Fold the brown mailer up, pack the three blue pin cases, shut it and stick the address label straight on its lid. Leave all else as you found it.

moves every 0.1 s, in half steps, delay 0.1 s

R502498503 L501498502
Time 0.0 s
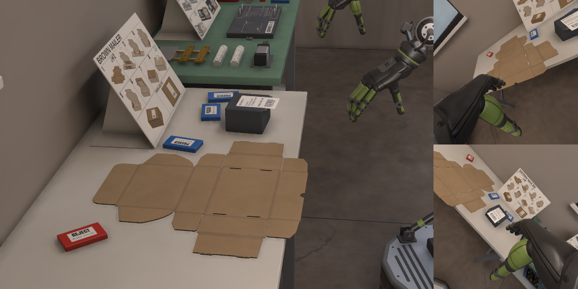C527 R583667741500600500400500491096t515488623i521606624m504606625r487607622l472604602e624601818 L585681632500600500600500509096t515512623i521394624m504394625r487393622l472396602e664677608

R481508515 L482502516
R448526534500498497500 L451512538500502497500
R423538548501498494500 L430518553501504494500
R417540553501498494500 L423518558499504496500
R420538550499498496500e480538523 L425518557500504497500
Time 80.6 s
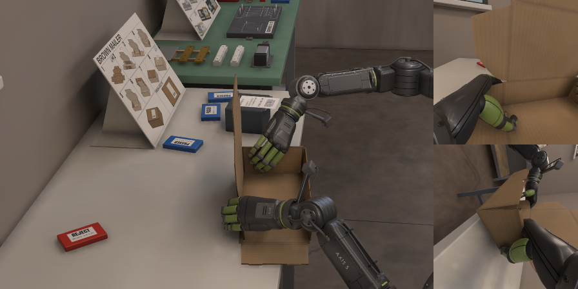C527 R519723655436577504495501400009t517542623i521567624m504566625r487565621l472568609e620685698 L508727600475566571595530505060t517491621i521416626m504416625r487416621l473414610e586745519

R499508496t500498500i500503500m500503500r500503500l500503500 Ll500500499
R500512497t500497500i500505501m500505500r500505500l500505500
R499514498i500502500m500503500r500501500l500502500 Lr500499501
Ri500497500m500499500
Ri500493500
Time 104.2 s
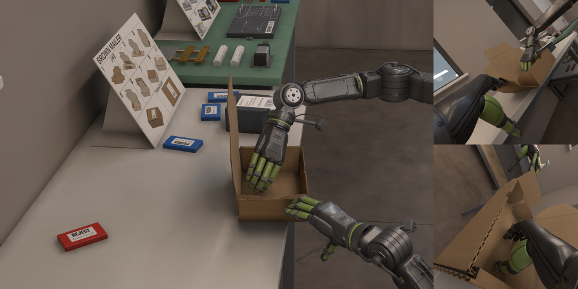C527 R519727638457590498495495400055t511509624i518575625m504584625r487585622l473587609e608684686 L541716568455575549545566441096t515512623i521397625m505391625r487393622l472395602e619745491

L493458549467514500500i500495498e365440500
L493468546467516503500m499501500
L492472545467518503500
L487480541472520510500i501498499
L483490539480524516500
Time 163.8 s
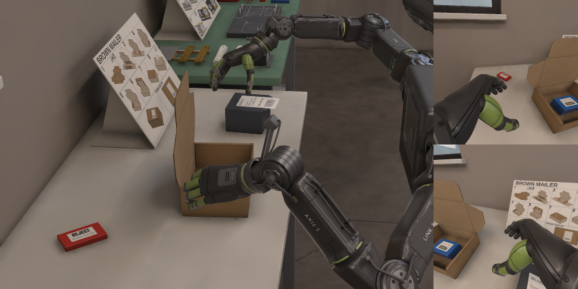C527 R502690704481577439402486513077t515501624i521593625m504593626r488593621l473594607e605672754 L491692565490578562599514498077t515499624i521407625m504407625r487406622l473405607e568713512

hold
hold
hold
hold
hold
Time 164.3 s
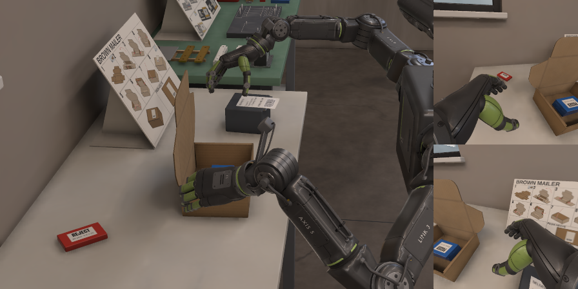C527 R500691703482578439402487513077t515501624i521593625m504593626r488593621l473594607e604672754 L489693565490577563599514498077t515499624i521407625m504407625r487406622l473405607e567713512

hold
hold
hold
Re497506500
Re496518501
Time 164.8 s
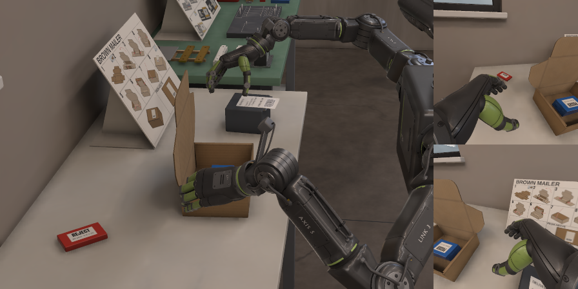C527 R500691703482578439402487513077t515501624i521593625m504593626r488593621l473594607e604672754 L489693565490577563599514498077t515499624i521407625m504407625r487406622l473405607e567713512

Re493526501
Re496524501
Re496522501
Re493522501
Re493526498 Le502500499
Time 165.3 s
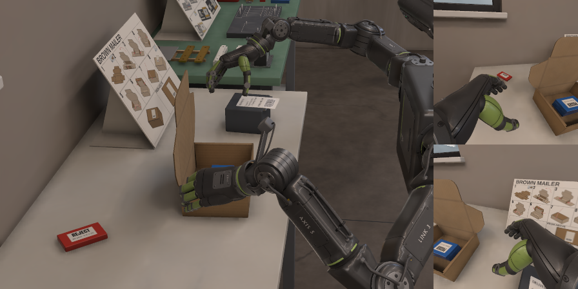C527 R500692704482577439402487513077t515501624i521593625m504593626r488593621l473594607e603677754 L489693565490577563599514498077t515499624i521407625m504407625r487406622l473405607e567713512

Re493526498 Le503500498
Re492526496
Re488528494
Re488528494
Re487532493
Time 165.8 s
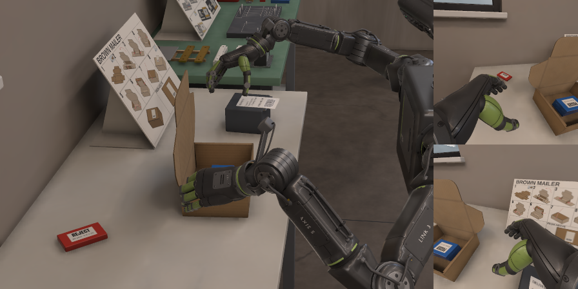C527 R500692704482577439402487513077t515501624i521593625m504593626r488593621l473594607e601685754 L489693565491577563599513498077t515499624i521407625m504407625r487406622l473405607e568712511

Re485536491
Re488532491
R502496499e484530490
Re488524491
hold
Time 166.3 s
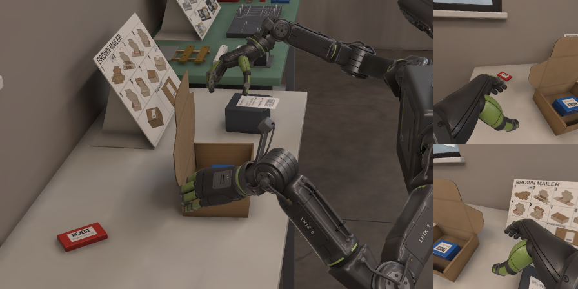C527 R500691704482577439402487513077t515501624i521593625m504593626r488593621l473594607e597693751 L489693565490577562599514498077t515499624i521407625m504407625r487406622l473405607e568712511

hold
hold
R487494490492498499500t500512500i500487500m500489500r500488500l500489502 L482496504507488502500t500494500i500506500m500505500r500504500l500508502
R471490480482498496500 L465494507514474502500
R465490474478498495500t500511500i500488500m500488500r500488500l500488501 L456496509517470502500t500495500i500506500m500505500r500504500
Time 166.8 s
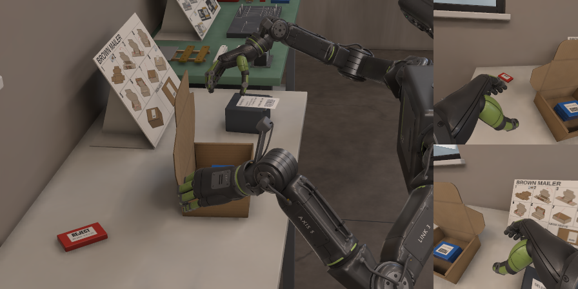C527 R498691702483575436401488512064t515507625i521585625m504587626r488586622l473587609e595695750 L486692566486575564599514505070t515496624i521411625m504410625r487409622l473410609e567713512

R465488474478498497500t500503500m500495500r500495500l500496500 L456494509518470504500t500499500i500501500m500501500r500506500
R466486476478498497500t500503500i500496500m500494499r500496500l500496500 L457494511518470504500t500490500i500506500m500503500
R467486478478496497500t500503500 L460494511517470502500t500497500i500502500
R467488478478496497500t500504500 L460496511517470502500t500490500i500506500m500504500
R466490476479498496500t500502500i500498500 L460498511517470502500t500503500i500499500m500501500
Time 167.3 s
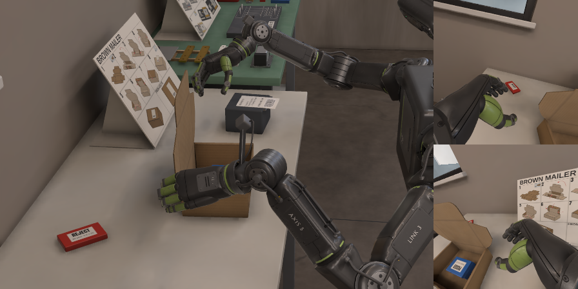C527 R488687695488560421401495511046t515515625i521576625m504576625r488577622l473579609e584699744 L473691569466564569593513535057t515488624i521417625m504415625r487415622l473413609e563717518

R466488476479498496500t500508499i500495500m500498500 L462498513517468502500
R468490472479498496500t500504499i500498500m500499500 L462496513518468504500
R474494464483500498500t499500500i500502500m500501500 L462498513518470504500
R482498455490500500500 L463498514517470502500
R491502446 L464498516517470502500
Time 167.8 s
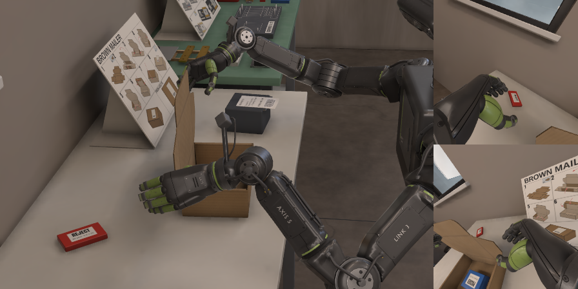C527 R479685687491545411400499510040t515520624i521575625m504576625r488577622l473578609e575701737 L461691572445552566579506561060t515491624i521416625m504416625r487415622l473413609e557721529

R496504437t500499500 L465498520515472503500
R497506428 L473498547511478501500
R497506431 L485498568507486499500
R498502458 L494498551
R502498486 L502498519501498502500
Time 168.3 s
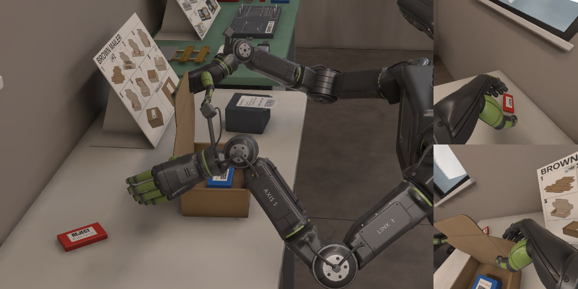C527 R477687669491544411400499509043t515518624i521576625m504576625r488577622l473578609e570704732 L454690584432544559565500576060t515491624i521416625m504416625r487415622l473413609e550723545

hold
hold
R502498499499500498500
hold
L500500497
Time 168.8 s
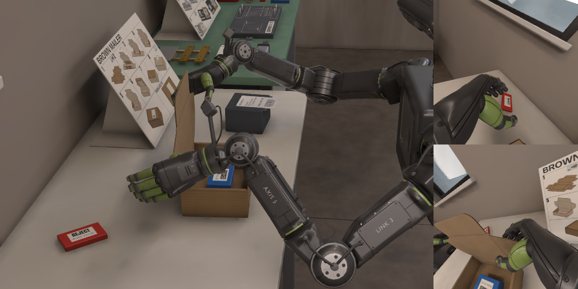C527 R477687669491544411400500510043t515518624i521576625m504576625r488577622l473578609e570704731 L454690585432544559565500576060t515491624i521416625m504416625r487415622l473413609e550723547

L499500496
L500498497
hold
hold
hold
R501498489t500505500i500495500m500496500r500495500l500496500
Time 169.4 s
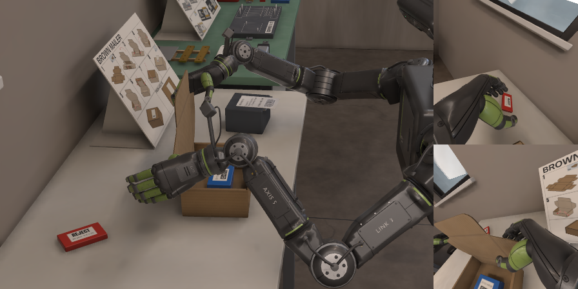C527 R477687669491544410400500510043t515518624i521576625m504576625r488577622l473578609e570704731 L453690584432544559565500576060t515491624i521416625m504416625r487415622l473413609e550723546

R500498477
R499498473i500495500m500496500r500495500l500496500e492496493
R500498474t500504500i500495500m500496500r500495500l500496500
R502498486i500495500m500496500r500495500l500496500
Rt500504500i500495500m500496500r500495500l500496500
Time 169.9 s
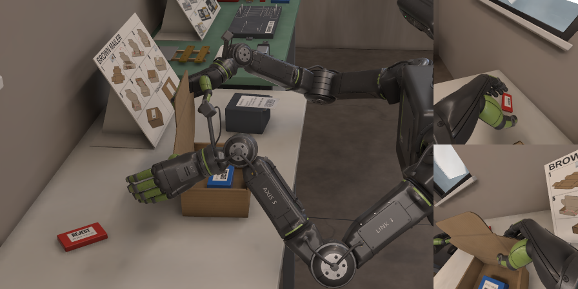C527 R477687664491544410400500510032t515523624i521569625m504571625r488570622l473573609e568703730 L453690584432544559565500576060t515491624i521416625m504416625r487415622l473413609e550723547

R502498499t500504500i500495500m500496500r500495500l500495500
Rt500504500i500495500m500496500r500495500l500495500
Rt500504500i500495500m500496500r500495500l500495500
Rt500504500i500495500m500496500r500495500l500495500 L503498500
R503500500t500504500i500495500m500496500r500495500l500495500 L511498504
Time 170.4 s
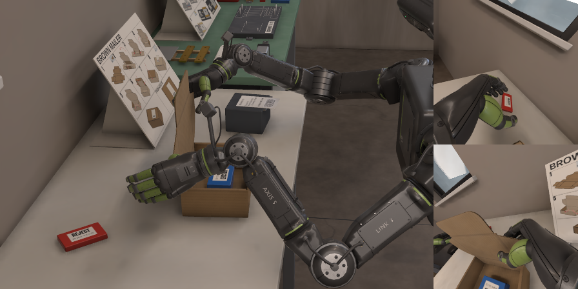C527 R476687663491544410400500510019t515529624i521561625m504565625r488562622l473566609e568703730 L454690584432544559565500576060t515491624i521416625m504416625r487415622l473413609e550723547

R503502500t500504500i500495500m500496500r500495500l500495500 L519498508
R503502500t500504500i500494500m500496500r500495500l500495500 L523498510
R502502499t500504500i500494500m500496500r500495500l500495500 L523498510
R502504499t500505500i500497499m500496500r500495500l500494500 L522498508
Rt500505500i500500499m500496500 L525498509
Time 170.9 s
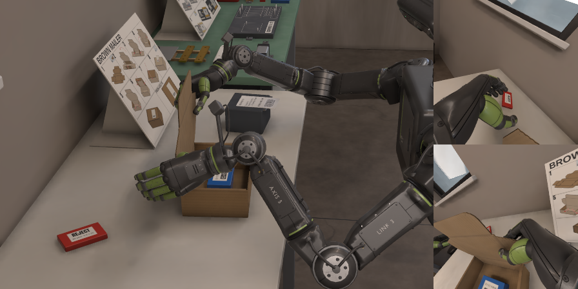C527 R476688663491544410400500510004t515536624i521553626m504558625r488554622l473557610e568704730 L458690587432543559565500576060t515491624i521416625m504416625r487415622l473413609e551725547

Rt499500500m500496501r500499500 L534498511
Rm500495500 L544498514
R502500499t500508497i500497499m500499499r500498499l500498500 L546498522
R503500500t502522492i499491496m500497497r500497498 L543498532499502498500t501505500
Rt504533485i499485493m500494496r501495498 L538498539499506498500t501507500
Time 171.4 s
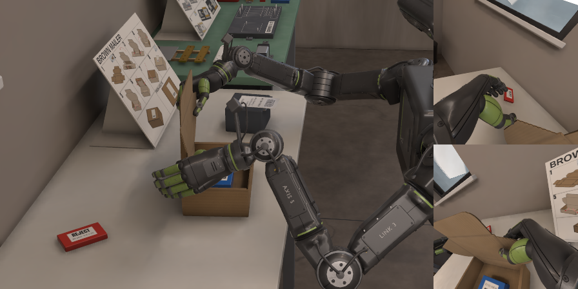C527 R476689663491544411400500510000t514538624i521552625m504553625r487552622l473552610e568704730 L468690590432543558565500576055t514486624i521416625m504416625r487415622l473413609e553728547

Rt505533483i498483492m501492495r501494497l500497499 L531500542500512500500t501508500e502504503
Rt505532484 L517500540500524500500
Rm501492496 L504498535498534501500t502505500
L497498525498538501500
Ri494483491r501495498l501500500 L495496519500538500500
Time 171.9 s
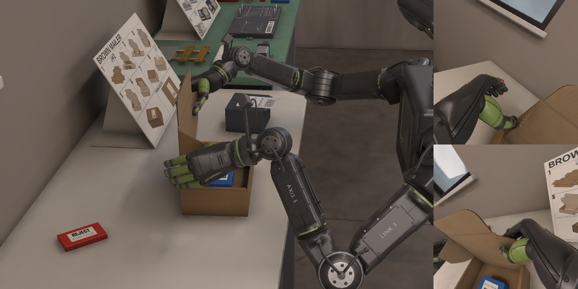C527 R476689664491544411400500510000t516540624i525551625m505552624r488552621l473550609e568704730 L473690600445544571579500561060t514491624i521416625m504416625r487415622l473413609e554729547

L494496518501538502500t502503500
L494496518501538502500
Rm500493496l501498499 L494496518500538500500
R502498496500500500500 L493496521500538500500
L493496521501538502500
